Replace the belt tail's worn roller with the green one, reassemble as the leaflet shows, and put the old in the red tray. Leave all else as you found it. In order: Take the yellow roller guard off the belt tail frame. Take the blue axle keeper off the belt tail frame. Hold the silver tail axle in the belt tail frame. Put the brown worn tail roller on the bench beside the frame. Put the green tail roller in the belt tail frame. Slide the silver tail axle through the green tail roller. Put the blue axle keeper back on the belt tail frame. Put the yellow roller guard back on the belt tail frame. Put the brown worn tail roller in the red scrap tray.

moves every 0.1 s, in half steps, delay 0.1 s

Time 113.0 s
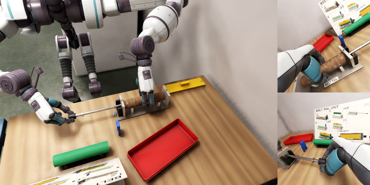C549 R425666357561576520531500405009t522537653i524577655m509555580e271645396 L511667384500600500470500595040t521472654i530411655m506411655e558590510

R448498482
R472498491 L498500501t502482496
R486498496
hold
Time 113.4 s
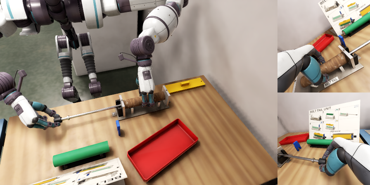C549 R413666353561576520530500405009t522537653i524577655m509555580e262642402 L511667384500600500470500595038t521472653i530414655m506413655e558590510

hold
hold
L502490503
L502476503
L502452503
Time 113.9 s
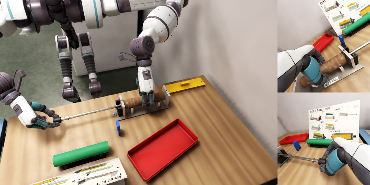C549 R413666353561576520530500405009t522537653i524577655m509555580e261642402 L511666384500600500470500595038t521472653i530414655m506414654e558589510

L501430502
L503410501e498488513
L506402499
L523420496
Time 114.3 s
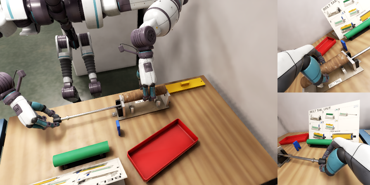C549 R413666353561576520530500405009t522537653i524577655m509555580e261642402 L511653384500600500470500595038t522472653i530414655m506414654e557588513

L544446493
L570482489
L590506484
L601520483
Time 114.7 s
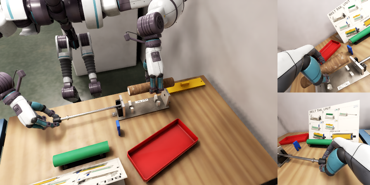C549 R412666353561576520530500405009t522537653i524577655m509555580e261642402 L520642383500600500470500595038t522472653i530414655m506414654e557587516

L603522482
L601522483
L598524482t500481495i499512497m500507498
L590538484
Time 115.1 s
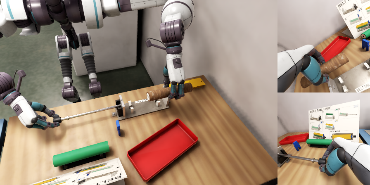C549 R413666353561576520530500405009t522537653i524577655m509555580e261642402 L542647379500600500470500595038t522472653i530414655m506414654e558591518

R500500500 L574554487e503518494
L546576492e504524495
L520590495
L505586497
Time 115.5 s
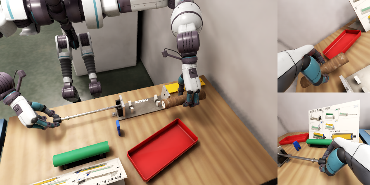C549 R413666353561577520530500405009t522537653i524577655m509555580e261642402 L557658377500600500470499595038t521472653i529414654m505414655e559594516

L499570498
L498548501
L497528502
L498512501
